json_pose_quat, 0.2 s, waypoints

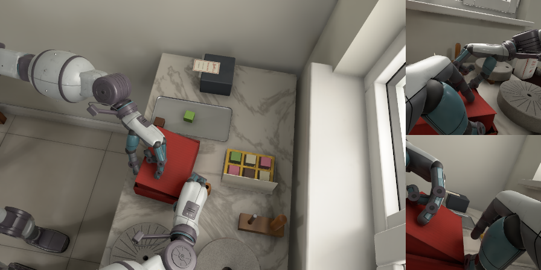R 679 328 872, -16 53 -83, 17 85 51, 18, tips 21 31 153, 23 85 155, 9 55 93. L 548 327 894, 19 -66 -73, -98 -6 -20, 26, tips 20 -27 153, 22 -91 154, 8 -55 93. Base. Camera 766 41 1792, -10 45 -89, 95 31 5
{"right": {"position": [0.679, 0.328, 0.872], "rotation": [0.099, -0.060, -0.956, -0.270], "gripper": 0.018, "thumb": [0.021, 0.031, 0.153], "index": [0.023, 0.085, 0.155], "middle": [0.009, 0.055, 0.093]}, "left": {"position": [0.548, 0.327, 0.894], "rotation": [0.175, 0.653, -0.661, 0.325], "gripper": 0.026, "thumb": [0.020, -0.027, 0.153], "index": [0.022, -0.091, 0.154], "middle": [0.008, -0.055, 0.093]}, "base": [0.000, 0.000, 0.000]}

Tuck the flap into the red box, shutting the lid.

{"right": {"position": [0.679, 0.328, 0.871], "rotation": [0.100, -0.061, -0.955, -0.271], "gripper": 0.019, "thumb": [0.024, 0.030, 0.154], "index": [0.022, 0.084, 0.155]}, "left": {"position": [0.543, 0.327, 0.893], "rotation": [0.201, 0.665, -0.653, 0.302], "gripper": 0.036, "thumb": [0.023, -0.019, 0.153], "index": [0.020, -0.100, 0.154], "middle": [0.008, -0.054, 0.093]}}
